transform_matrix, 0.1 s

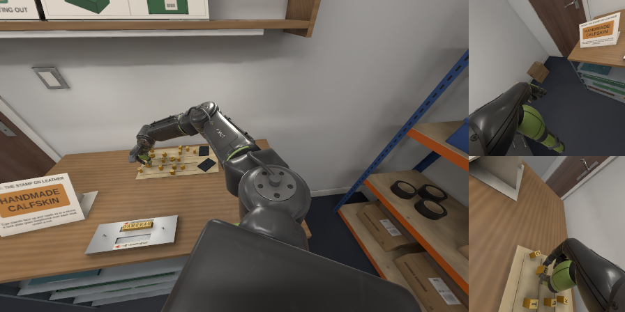R 641 -442 51, 2 -17 -98, 99 13 0, 5, tips 15 31 124, 16 59 126, 6 44 71, -10 40 62, -21 39 56. L 351 351 384, 0 0 -100, -100 0 0, 96, tips 15 12 123, 21 -106 124, 4 -106 125, -13 -107 122, -28 -104 102. Base. Head -70 42. Camera 51 -79 596, 25 -70 -67, -94 -34 0
right matrix: -0.125 0.992 0.017 0.641 0.977 0.126 -0.172 -0.442 -0.173 -0.004 -0.985 0.051; gripper: 0.005; thumb: 0.015 0.031 0.124; index: 0.016 0.059 0.126; middle: 0.006 0.044 0.071; ring: -0.010 0.040 0.062; little: -0.021 0.039 0.056
left matrix: 0.000 -1.000 -0.003 0.351 -1.000 0.000 -0.001 0.351 0.001 0.003 -1.000 0.384; gripper: 0.096; thumb: 0.015 0.012 0.123; index: 0.021 -0.106 0.124; middle: 0.004 -0.106 0.125; ring: -0.013 -0.107 0.122; little: -0.028 -0.104 0.102
base: 0.000 0.000 0.000
head: -1.222 0.738

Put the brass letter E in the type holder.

right matrix: -0.253 0.966 0.049 0.633 0.953 0.258 -0.159 -0.423 -0.166 0.007 -0.986 0.076; gripper: 0.000; thumb: 0.016 0.043 0.121; index: 0.018 0.048 0.122; middle: 0.006 0.044 0.068; ring: -0.010 0.040 0.059; little: -0.020 0.040 0.054
left matrix: 0.000 -1.000 -0.002 0.350 -1.000 0.000 -0.002 0.351 0.002 0.002 -1.000 0.384
